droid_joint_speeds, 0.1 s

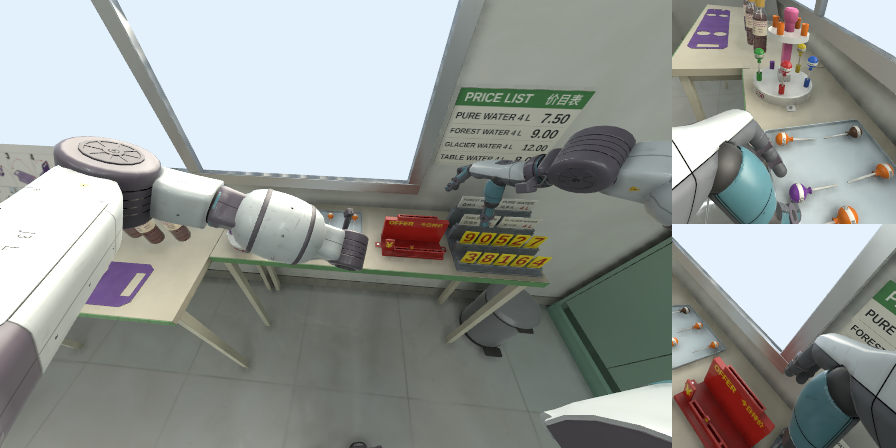R joints 61 95 -51 127 -117 44 -143, 569 -438 264, 10 1 -99, 98 15 10, 119, tips 21 -14 152, 30 130 154, 6 130 155. L joints 104 14 -120 109 45 -92 -161, 635 -47 52, 51 -29 -81, -23 -95 20, 21, tips 21 -29 153, 22 -87 155, 8 -54 93. Torso joints 508. Base. Camera 174 -12 677, 67 -10 -74, -15 -99 0

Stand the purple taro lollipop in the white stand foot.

[0.00, 0.00, 0.00, 0.01, 0.00, 0.00, 0.01, 0.00, 0.000, 0.000, 0.000, 0.000, 0.000, 0.000, 0.000, 0.000, 0.000, -0.08, -0.05, -0.04, -0.23, -0.06, 0.14, -0.07, 0.83, -0.001, -0.012, 0.000, 0.001, 0.009, 0.000, 0.000, 0.000, 0.000, 0.000, 0.000, 0.000, 0.00]
